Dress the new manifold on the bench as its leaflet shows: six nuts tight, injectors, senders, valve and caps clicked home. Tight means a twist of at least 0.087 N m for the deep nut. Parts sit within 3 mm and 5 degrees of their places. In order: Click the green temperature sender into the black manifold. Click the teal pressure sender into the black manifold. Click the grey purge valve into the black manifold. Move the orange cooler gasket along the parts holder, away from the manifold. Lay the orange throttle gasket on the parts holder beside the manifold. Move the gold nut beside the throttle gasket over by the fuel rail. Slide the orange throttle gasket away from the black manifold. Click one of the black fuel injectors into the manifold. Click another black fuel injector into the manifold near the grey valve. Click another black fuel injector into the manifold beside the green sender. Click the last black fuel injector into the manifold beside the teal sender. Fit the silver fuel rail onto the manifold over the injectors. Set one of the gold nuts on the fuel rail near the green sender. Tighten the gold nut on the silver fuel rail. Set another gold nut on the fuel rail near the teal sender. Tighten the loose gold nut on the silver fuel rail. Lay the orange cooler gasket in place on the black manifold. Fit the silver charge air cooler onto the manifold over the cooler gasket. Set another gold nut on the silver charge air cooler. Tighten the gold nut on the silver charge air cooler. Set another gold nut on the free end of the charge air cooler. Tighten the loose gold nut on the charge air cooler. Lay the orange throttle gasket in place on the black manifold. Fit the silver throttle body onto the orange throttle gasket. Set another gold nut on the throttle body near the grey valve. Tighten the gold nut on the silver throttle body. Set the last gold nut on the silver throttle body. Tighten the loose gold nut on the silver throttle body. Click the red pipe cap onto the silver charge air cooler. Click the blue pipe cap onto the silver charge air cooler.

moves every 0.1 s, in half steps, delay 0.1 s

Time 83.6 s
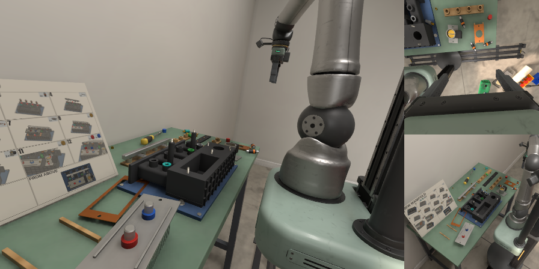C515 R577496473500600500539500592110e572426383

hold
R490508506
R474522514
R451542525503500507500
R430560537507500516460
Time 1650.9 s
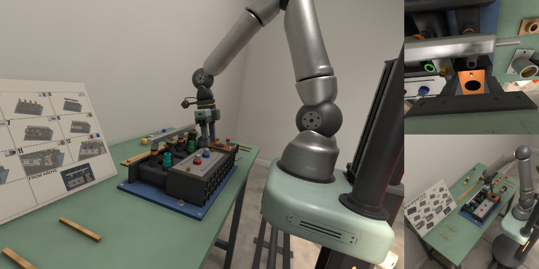C515 R514559425523597491540500592059e558433416

hold
hold
R500500500500500500510
R500500500500500500507
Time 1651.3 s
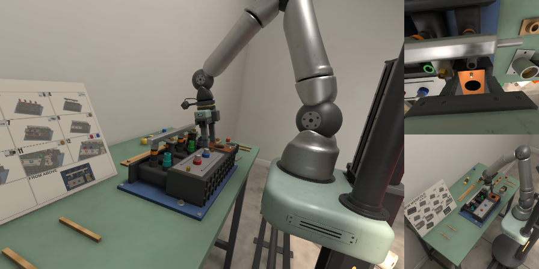C515 R514559425522597491540499592059e558433417

hold
hold
hold
hold
R495486505500498500500
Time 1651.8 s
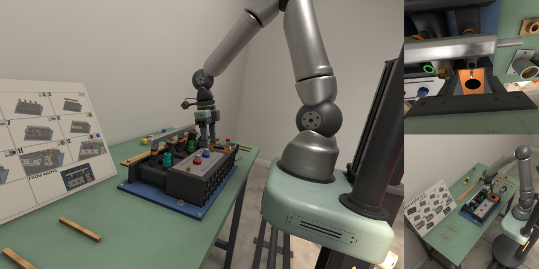C515 R514559425522597491540499592066e558433417

R493470513500494500500
R497466532500482502500
R506470553501466504496
R525482578501444502500
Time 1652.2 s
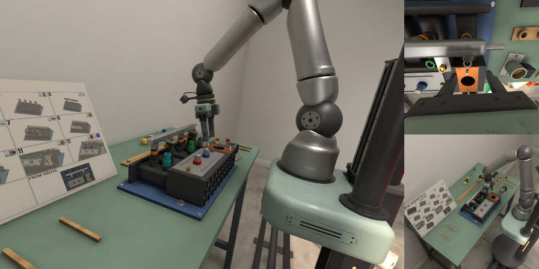C515 R514553430522597493530500595066e560432416

R544492592501426502500
R560504596502420500500
R569514590503418497500
R569524574501424494500
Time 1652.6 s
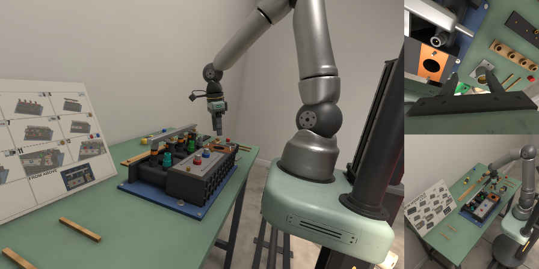C515 R524553450521598506476499597062e566430416

R566532552501436494500
R554534525503458497500
R536528504502480499500
R517516498
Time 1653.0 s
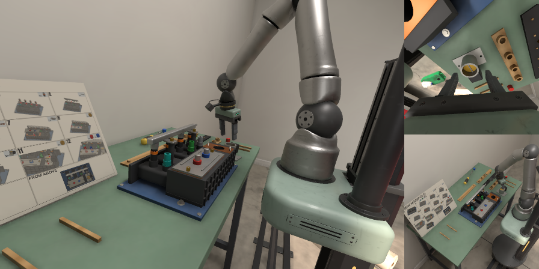C515 R537559459520597515440500580062e570430419

hold
hold
hold
R502514500
R503528503
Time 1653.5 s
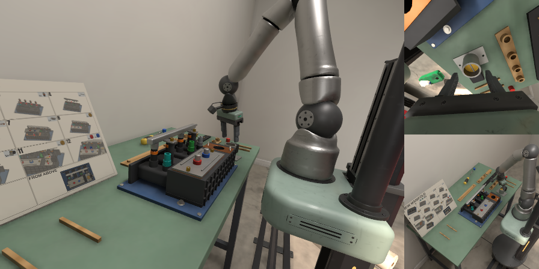C515 R538560459520597516439500579062e570430419

R503536503499500498500
R504538501
R503536503
R503532503e485516529
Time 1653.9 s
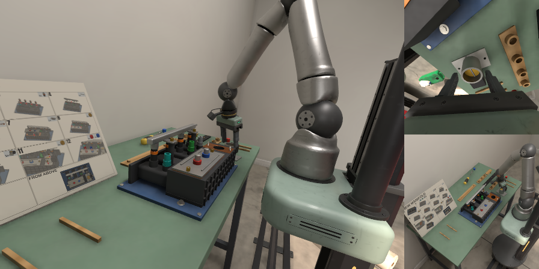C515 R539568459521597515439501579062e566433425

R503528503
R504524501
hold
R500502500
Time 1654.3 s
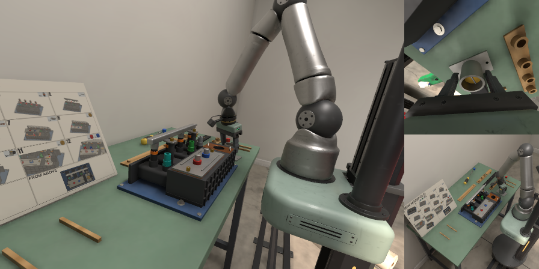C515 R540574460521596515439501579062e562436430

hold
R498500501500500500460
R500500500500500500460
R500500500500500500460
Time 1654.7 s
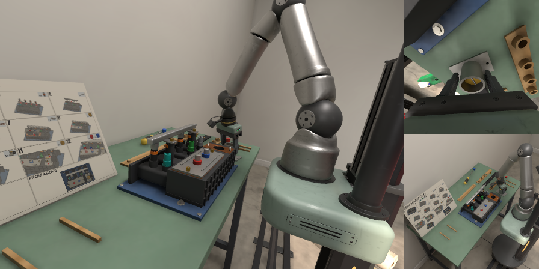C515 R540574460521597515439501579051e562437431

R500500500500500500490
R500500500500500500490
R500500500500500500490
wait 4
R492474506
R485446513
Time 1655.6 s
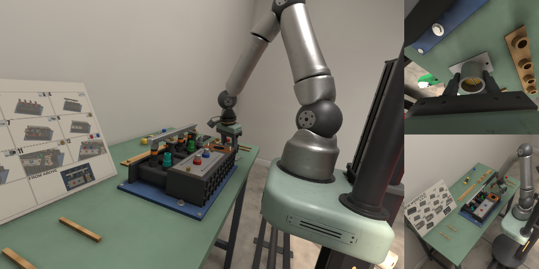C515 R540574460521597516439500579051e562437430

R475412519
R465388518
R458376511500498500500
R456378502500494500500
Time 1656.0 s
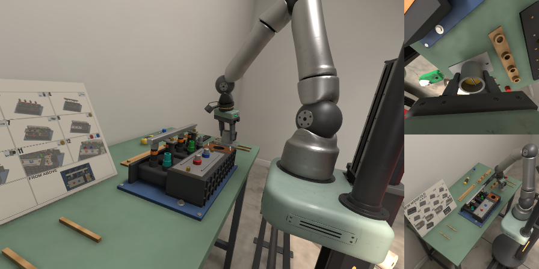C515 R535557463521597515439501579051e570431421

R454380493502492500500
R453382481502492500500
R450388466502494499500
R450396451500494498500
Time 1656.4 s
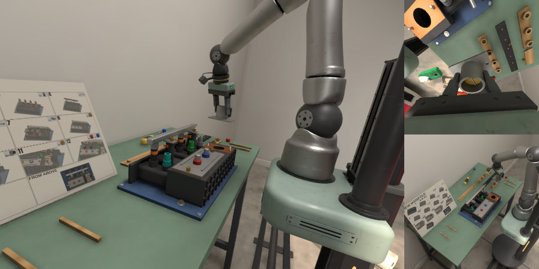C515 R525531462520597516435500576051e575426406

R449416427500492500500
R454442407500492500500
R468490398502494499500
R487538398502494499500
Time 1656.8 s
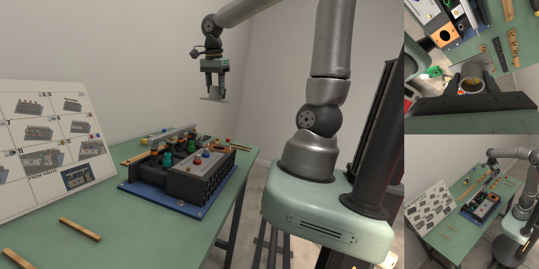C515 R514512446519597518431500573051e578425396

R506576413500494500500
R522598433500494500500
R534610452
R541606466500498500500
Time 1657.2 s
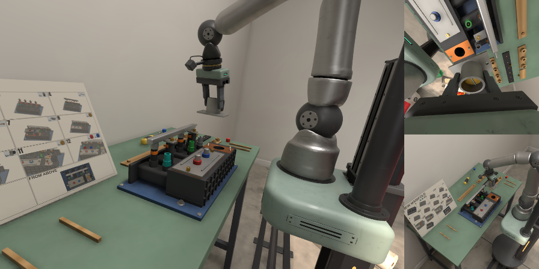C515 R514527427519596519428500569051e578425393

R536582478
R527554488
R514524495
R504504499
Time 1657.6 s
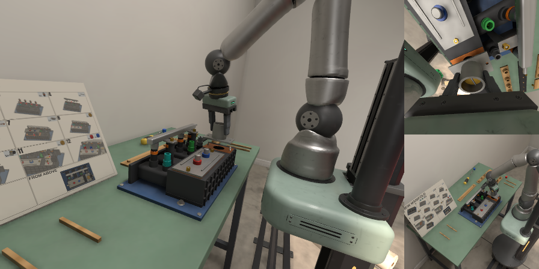C515 R522546422518596519427500569051e574426398

hold
hold
R500506502
R498514501
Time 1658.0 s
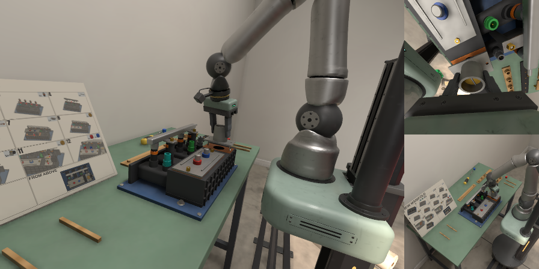C515 R522547422518596519427500569051e574426398

R498518500500500498500
R500516500e486504525
R500516500
R502514500
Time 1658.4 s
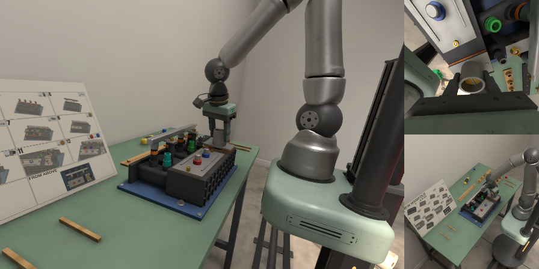C515 R522551422519596519427501569051e571427403

hold
R500500500
hold
hold
R500502500500500500510
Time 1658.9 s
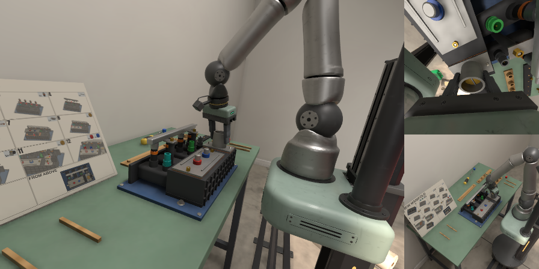C515 R522553422519596520427500569051e569427405

R500502500500500500507
hold
hold
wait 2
R500478500
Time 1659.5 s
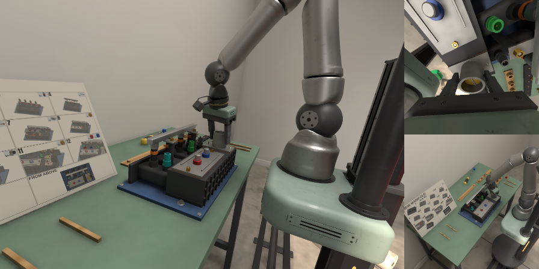C515 R522553422519596520427500569058e569427405

R498456500
R493446503
R481450510
R456458529500504500500
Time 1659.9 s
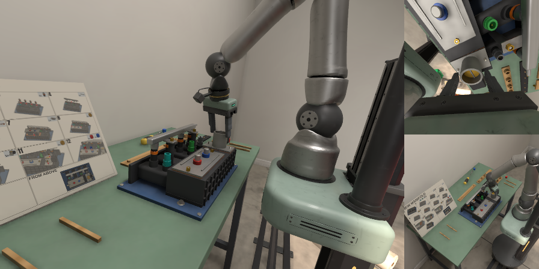C515 R522545422519596520427500569058e574425398

R432468552500510502460
R426482579501520506460
R434492598502530511472
R448504609501540515500
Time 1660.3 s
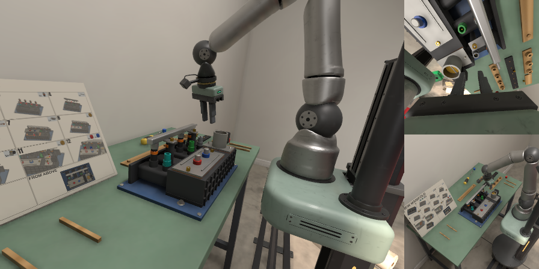C515 R509538433518597518433499574017e570427406

R459514614501548515500
R471522614501552515500
R479530614500556516500e481532572
R488540614500562516500e483536574
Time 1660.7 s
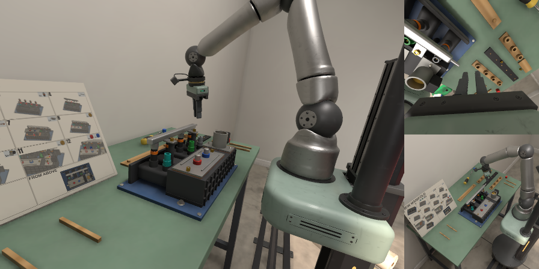C515 R500540457514598512463494593015e562433422

R490546613498566516500
R489554608496568516500
R491562601494570515500
R495572585495564513500
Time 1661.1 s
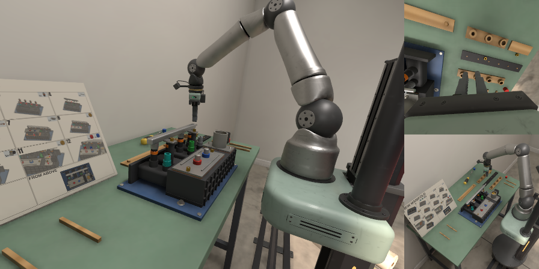C515 R497550482507600505512494599015e558442439

R498572563496552509500
R505562532497532505500
R509548506500514502500
R507526497
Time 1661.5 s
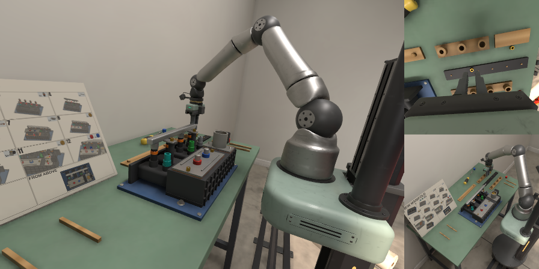C515 R497565496501600500549500587015e553453450

hold
hold
R500498498
R500502498500500502503
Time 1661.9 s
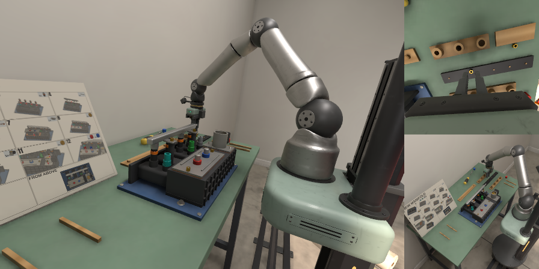C515 R498568495501600500550499587015e553454451

R500514498500496502500
R500526498500492502500
R499532498
R500532498500496500500
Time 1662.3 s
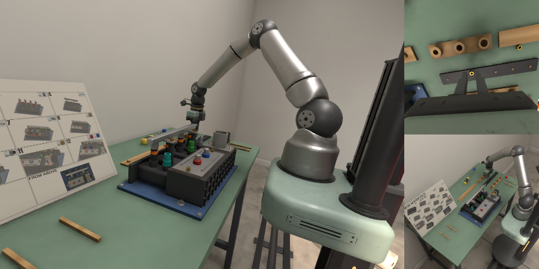C515 R498572495500600500547500588018e553455452

R500532498
R500526500
R500514500
hold
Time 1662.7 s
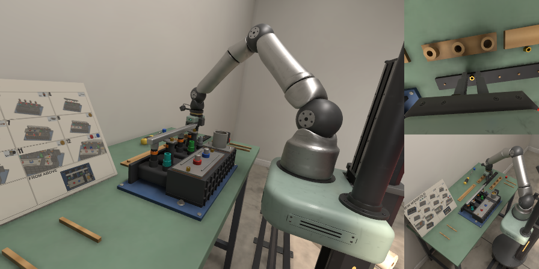C515 R498578495500600500546500589018e551458454

hold
R500500500500500500482
hold
hold
hold
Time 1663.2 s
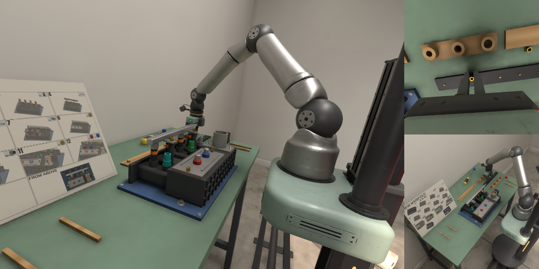C515 R498579495500600500546500589009e551458454

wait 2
R497476503
R492446506
R485416505
R477396501500498500500e523466472
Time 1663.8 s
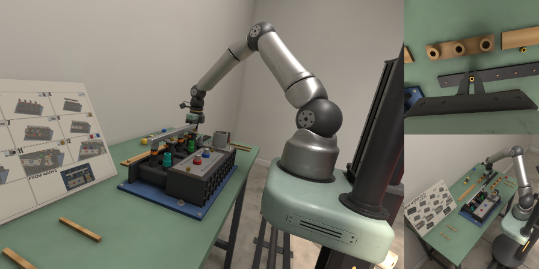C515 R497573495500600500546500589009e552456453

R478386487500492500500
R480386473498484500500
R480392454498474500500
R479400442500468500500
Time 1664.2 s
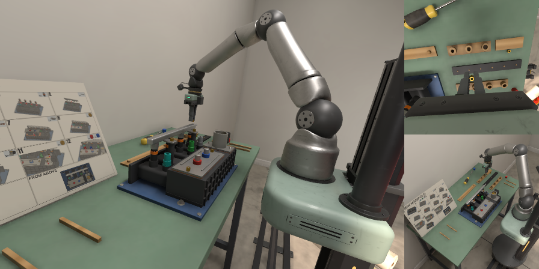C515 R492549493500600500540500592009e556447445

R482412426500466500500
R484424412500466498500
R487444398500466498500
R493462388498466500500
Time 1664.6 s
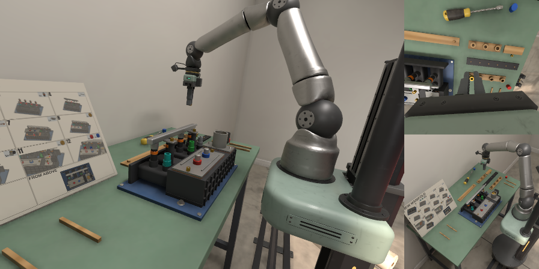C515 R488529477500600500516500599009e561438433

R505486384498468500500
R514508386500470500500
R527532391500472500500
R538548400498474500500
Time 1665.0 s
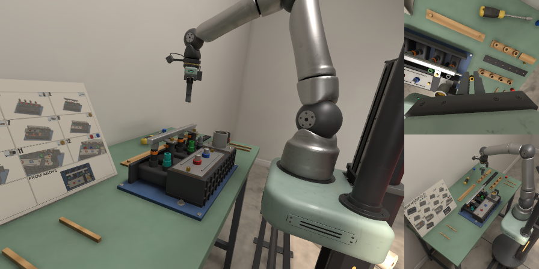C515 R489525452500600501491499600009e566431419

R549562413498476500500
R556572427498480500500
R563580443
R564580455500496500500
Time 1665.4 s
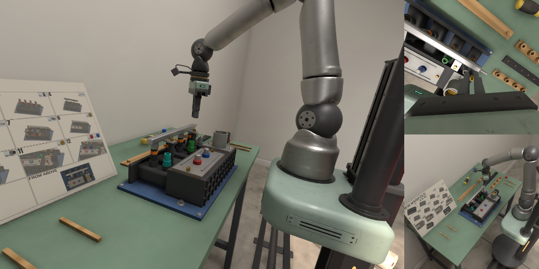C515 R499538432500600500473500596009e570428409

R554562472
R537540484
R518520494e499500512
Re500500510
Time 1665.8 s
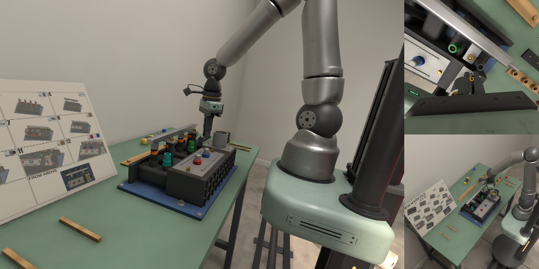C515 R511552425500600500472500596009e570428408

hold
R500500500
R500502500
R500508500
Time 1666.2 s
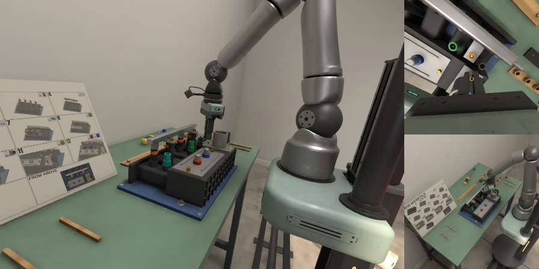C515 R511553425500600500472500596009e570428409

R500514502499500498500
R500516502
R500516500
R500510498
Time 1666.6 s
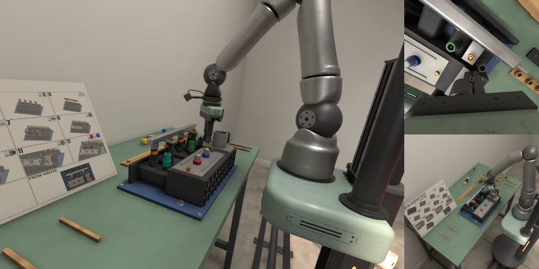C515 R511556425501600499472501596009e568429412

hold
hold
R500502502500536500500
R499502504500570500500
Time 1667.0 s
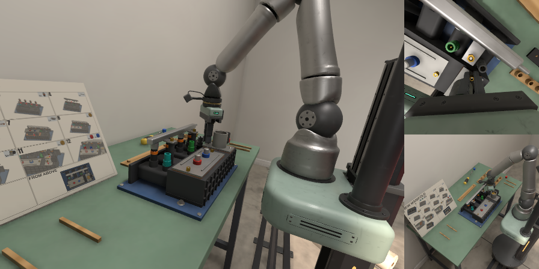C515 R511557425501600499475501597009e568429413

R499502504500582500500
R501502504500584500500
R501502504500586500500
R501502504500586500500
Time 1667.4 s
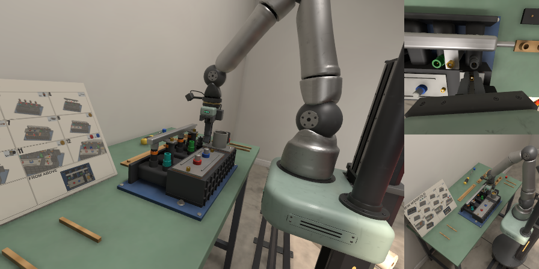C515 R511557426501600499536501593009e567429411

R503502505500584500500
R503502503500578500510
R501502502500550500506
hold
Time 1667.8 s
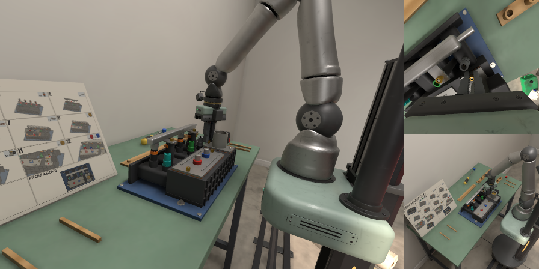C515 R512557427500600499581501559018e566428409

hold
R500500500502494500500
R500500498502458500500
R499500496500418500500
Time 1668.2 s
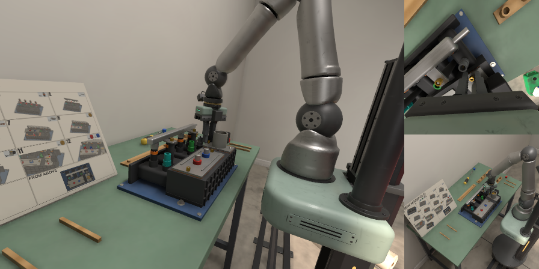C515 R512557427500600499580500561015e566428409

R499500496500402500500
R501500496500400500500e507502514
R503500495500400500500
R503500497500406500485
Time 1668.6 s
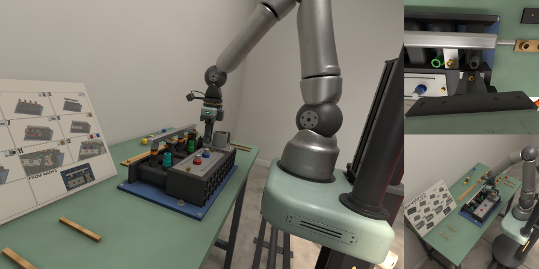C515 R512557426500600500519500598015e567428410

R500500498500440500500
hold
hold
R500502500500508500500
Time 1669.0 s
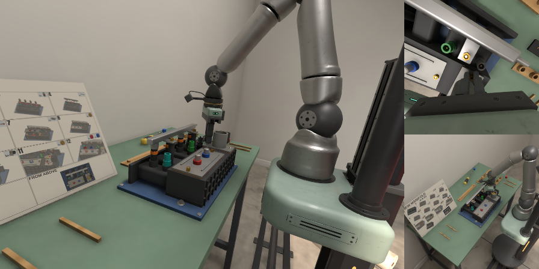C515 R512557426500600500483500598009e568429412

R500502502500542500500
R500502502500580500500
R501502502502600500500
R501502502500604500500
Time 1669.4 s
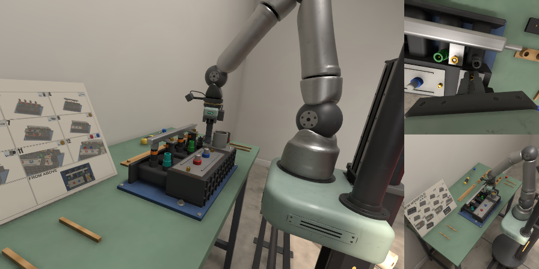C515 R512557426500600500523500597009e567428411

R501502502500602500500
R501502502500594500510
R501502502500560500506
hold
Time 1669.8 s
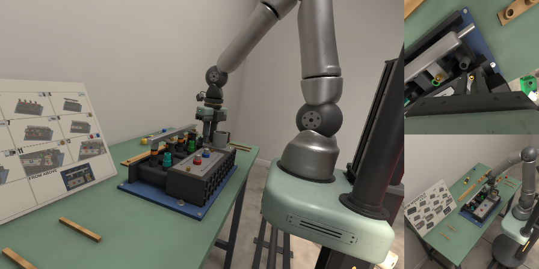C515 R512557426500600500581500559016e567428408

hold
R500500500500494500500
R499500498500458500500
R499500498500418500500
